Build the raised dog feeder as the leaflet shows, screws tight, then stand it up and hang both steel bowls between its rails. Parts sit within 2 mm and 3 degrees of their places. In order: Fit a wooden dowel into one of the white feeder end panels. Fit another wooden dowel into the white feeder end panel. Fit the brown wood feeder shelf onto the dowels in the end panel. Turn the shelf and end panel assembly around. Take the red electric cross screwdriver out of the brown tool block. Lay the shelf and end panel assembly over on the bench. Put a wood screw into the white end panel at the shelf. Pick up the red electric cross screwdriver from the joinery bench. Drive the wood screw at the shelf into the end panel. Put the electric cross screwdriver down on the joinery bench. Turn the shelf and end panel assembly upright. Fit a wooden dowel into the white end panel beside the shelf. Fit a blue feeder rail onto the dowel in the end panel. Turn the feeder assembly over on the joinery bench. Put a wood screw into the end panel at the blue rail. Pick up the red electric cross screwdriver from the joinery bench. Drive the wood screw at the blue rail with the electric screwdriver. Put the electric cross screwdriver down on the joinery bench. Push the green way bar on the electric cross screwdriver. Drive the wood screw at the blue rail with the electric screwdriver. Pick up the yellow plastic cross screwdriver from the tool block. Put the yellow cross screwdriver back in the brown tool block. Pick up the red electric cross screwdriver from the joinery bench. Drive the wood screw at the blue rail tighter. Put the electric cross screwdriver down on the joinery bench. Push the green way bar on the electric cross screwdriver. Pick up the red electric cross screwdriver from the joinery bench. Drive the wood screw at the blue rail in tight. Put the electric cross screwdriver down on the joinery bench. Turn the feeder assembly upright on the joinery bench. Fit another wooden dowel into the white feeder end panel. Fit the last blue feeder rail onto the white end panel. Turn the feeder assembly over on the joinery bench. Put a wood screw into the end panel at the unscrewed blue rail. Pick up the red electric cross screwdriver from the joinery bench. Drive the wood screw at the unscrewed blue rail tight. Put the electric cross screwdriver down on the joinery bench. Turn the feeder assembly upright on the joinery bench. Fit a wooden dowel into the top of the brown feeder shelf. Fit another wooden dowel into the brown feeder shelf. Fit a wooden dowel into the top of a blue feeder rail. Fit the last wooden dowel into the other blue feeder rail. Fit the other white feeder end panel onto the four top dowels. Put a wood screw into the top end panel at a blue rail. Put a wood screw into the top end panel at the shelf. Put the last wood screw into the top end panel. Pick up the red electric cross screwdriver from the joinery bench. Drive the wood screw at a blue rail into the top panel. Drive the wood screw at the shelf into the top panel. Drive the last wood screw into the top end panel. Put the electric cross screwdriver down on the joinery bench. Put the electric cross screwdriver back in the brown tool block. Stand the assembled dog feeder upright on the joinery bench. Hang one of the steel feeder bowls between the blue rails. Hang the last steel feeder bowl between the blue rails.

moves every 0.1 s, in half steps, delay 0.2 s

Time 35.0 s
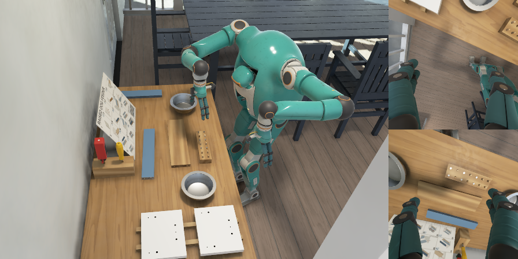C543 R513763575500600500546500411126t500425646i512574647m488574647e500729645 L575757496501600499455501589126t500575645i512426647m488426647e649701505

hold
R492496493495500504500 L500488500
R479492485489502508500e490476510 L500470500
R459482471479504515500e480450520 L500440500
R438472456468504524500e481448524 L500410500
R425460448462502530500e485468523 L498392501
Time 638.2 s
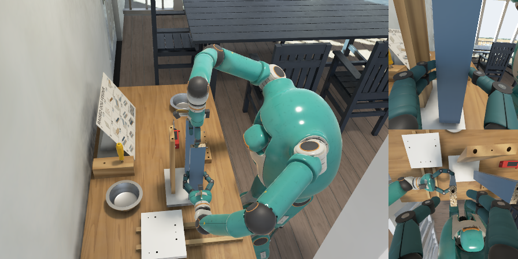C543 R508718477502600500490501599054t500464646i512535647m488535647e523673551 L510774475487500599599499513053t500534645i512464646m488464646e554715389

R559446546496542468500t500495500
R562442547495544466500
R564442547494546465500
R564442550494546465500
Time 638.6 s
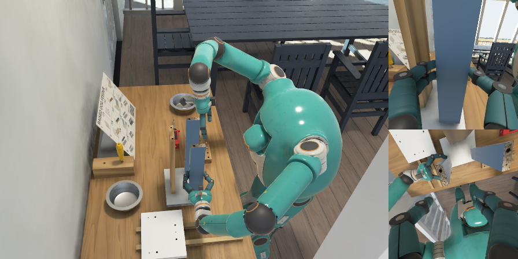C543 R518709484518598495514502599078t500452646i512547647m488547647e523669559 L510774475487500599599499513053t500534645i512464646m488464646e554715389

R548456552500546466500
R526476553504546465500
R495502558510544466500
R469524562514544465500e502524563
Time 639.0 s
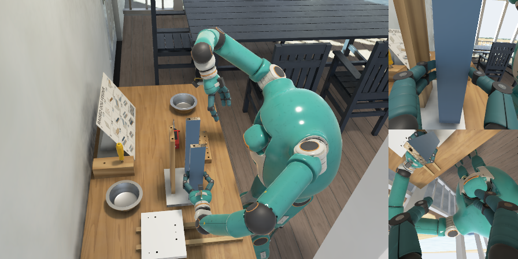C543 R532697495537591482547498588079t500451646i512548647m488547647e525667575 L510774475487501599599499513053t500534645i512464646m488464646e554715389

R456538565517542465500
R453542564518542467500
R449544565518542467500
R450542564518542467500
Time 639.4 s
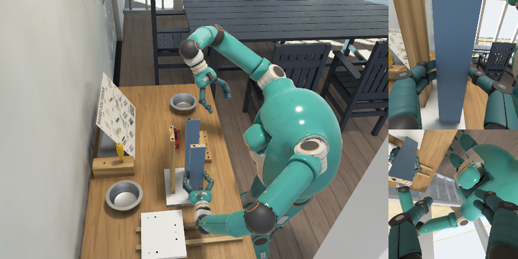C543 R526701510554580474572472564079t500451646i512548647m488547647e525674592 L510774475487501599599499513053t500534645i512464646m488464646e554715389

R453542564518542467500
R458542561518542467500
R468542548520538466500
R480542534519536461500
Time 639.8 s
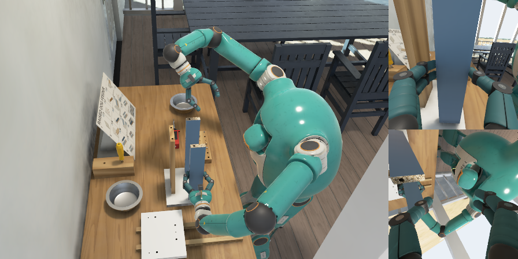C543 R517709522562571467578449538079t500451646i512548647m488547647e526680600 L510774475487500599599499513053t500534645i512464646m488464646e554715389

R491540522518534460500
R497542517518534457500e501522519
R502540513518532457500
R502540513516532458500
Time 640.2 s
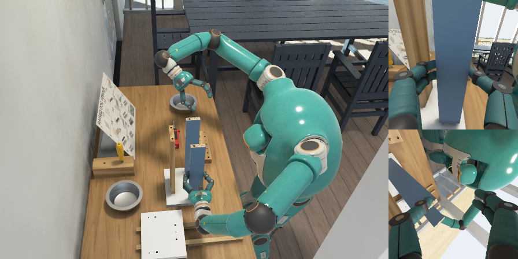C543 R513717529570557457566425508079t500451646i512548647m488547647e526686606 L510774475487500599599499513053t500534645i512464646m488464646e554715389

R502540513516532458500
R502540513516532458500
R502538513516532458500
R503540515518532457500
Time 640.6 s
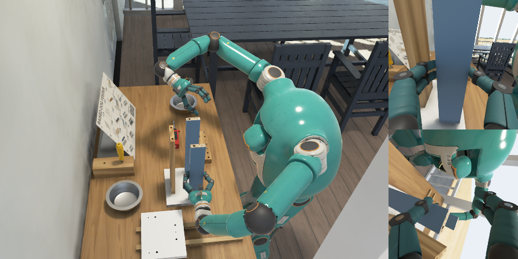C543 R513726532574540446538409484079t500451646i512548647m488547647e527691611 L510774475487500599599499513053t500534645i512464646m488464646e554715389

R503542515518532457500
R502540513516532458500
R500542510515532457500
R498546507516530454500e509518516
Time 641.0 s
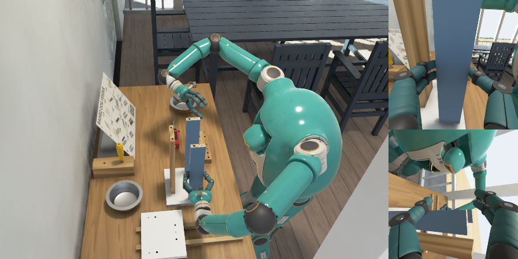C543 R514734535570525433502406467079t500451646i512548647m488547647e530696617 L510774475487500599599499513053t500534645i512464646m488464646e554715389

R491552502516528454500e502520506
R488558497513526453500
R485560493513526453500
R485562493514526452500
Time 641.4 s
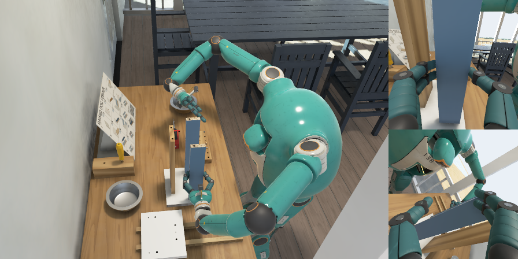C543 R513743536559512420463416460079t500451646i512548647m488547647e532701620 L510774475487500599599499513053t500534645i512464646m488464646e554715389

R485558493513526453500
R485558493512526452500
R485558493512526452500
R485558493513526453500
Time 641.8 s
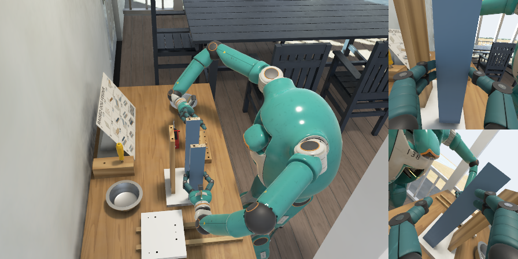C543 R509756534545501411429440463079t500451646i512548647m488547647e531709620 L510774475487500599599499513053t500534645i512464646m488464646e554715389

R485558493513526453500e496522498
R487556492513524453500
R488546494512520462500
R490534497508516470500
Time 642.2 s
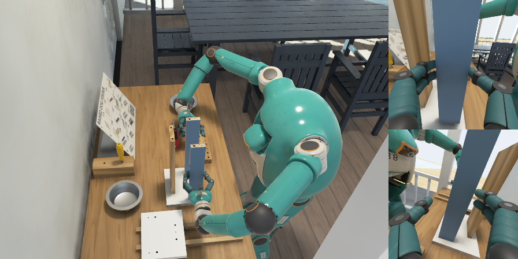C543 R505770532525497403405478477079t500451646i512548647m488547647e530717620 L510774475487500599599499513053t500534645i512464646m488464646e554715389

R493524498505512479500
R496516498505508489500
R499508498504504495500
hold
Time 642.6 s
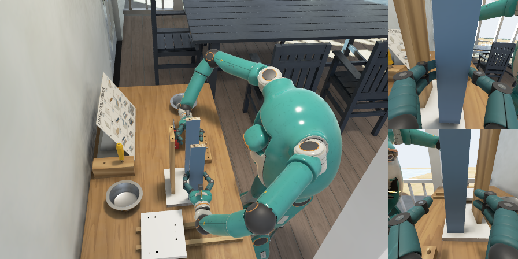C543 R503776531514498401401498486079t500451646i512548647m488547647e530719620 L510774475487500599599499513053t500534645i512464646m488464646e554715389

hold
hold
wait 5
R500496500
hold
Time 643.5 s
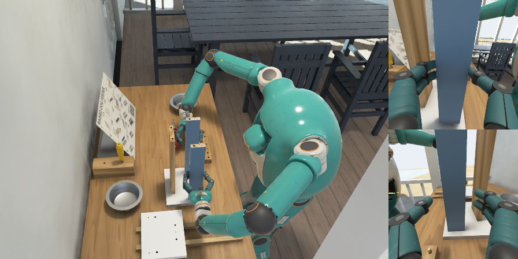C543 R503777531512499401401500488079t500451646i512548647m488547647e531719620 L510774475487500599599499513053t500534645i512464646m488464646e554715389

hold
R499498498
R500496493
R500494483
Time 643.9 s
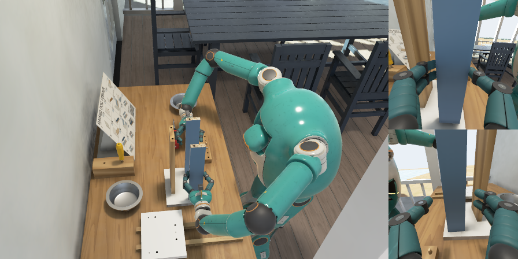C543 R503777531512499401401500488079t500451646i512548647m488547647e531718620 L510774475487500599599499513053t500534645i512464646m488464646e554715389

R501492467
R502492456
R504496452501500502500
R504498458
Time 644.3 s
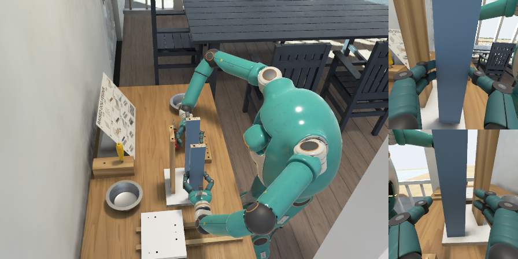C543 R504775526512499401401500488079t500451646i512548647m488547647e530718619 L510774475487500599599499513053t500534645i512464646m488464646e554715389

R501500472
R503502483
hold
R499500498
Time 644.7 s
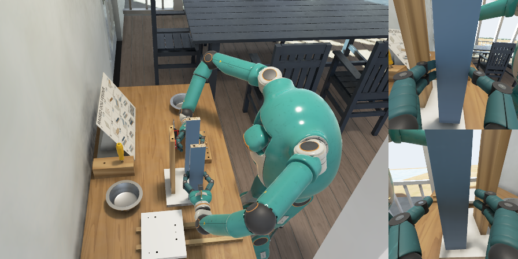C543 R504775518512500401401499488079t500451646i512548647m488547647e528719616 L510774475487500599599499513053t500534645i512464646m488464646e554715389

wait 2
R500500500t500505500i500496500m500496500
Rm500495500
Rt500505500i500496500
Ri500495500m500495500
